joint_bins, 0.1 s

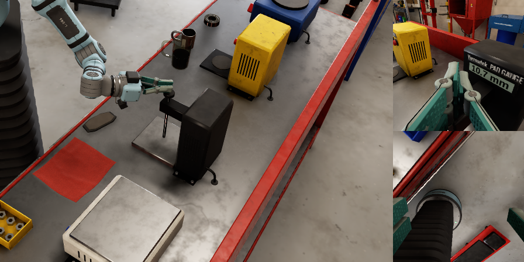R joints 68 0 46 0 -114 0, 552 -212 227, 0 0 -100, 0 -100 0, 120. L joints 10 31 107 -51 -105 68, 330 569 265, -3 98 -18, 100 4 0, 0. Torso joints 504. Camera 1367 249 1259, -63 27 -73, 26 96 13

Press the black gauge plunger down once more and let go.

128 128 127 128 128 128 255 127 127 126 128 129 130 1 128
